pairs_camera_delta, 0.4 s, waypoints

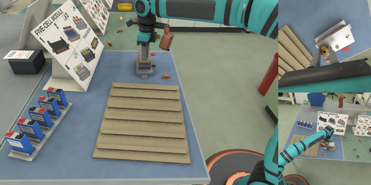R 28 -173 887, -2 76 65, 32 -61 72, 26. Base. Camera 541, 2 -76 -65

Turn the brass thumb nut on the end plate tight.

position x=+0 y=+0 z=+0 rotation rx=+0.0 ry=-2.5 rz=-2.2 grip=-9 | base forward=+0 left=+0 turn_left=+0.0
